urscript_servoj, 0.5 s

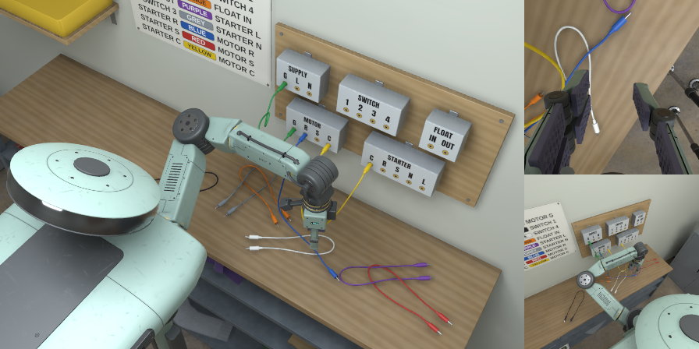R joints -27 105 69 120 -110 -100 -32, 547 -228 173, 5 -1 -100, -91 -42 -5, 42. Torso joints 620. Base. Camera -202 -593 1410, 52 37 -77, 56 -83 -1
servoj([-0.4713, 1.8273, 1.2054, 2.0903, -1.9243, -1.7450, -0.5577])
rq_move(166)
set_torso([0.620])
set_base([0.000, 0.000, 0.0000])

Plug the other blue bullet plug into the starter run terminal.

servoj([-0.4193, 1.5990, 1.3520, 2.1345, -1.7187, -1.6436, 0.0137])
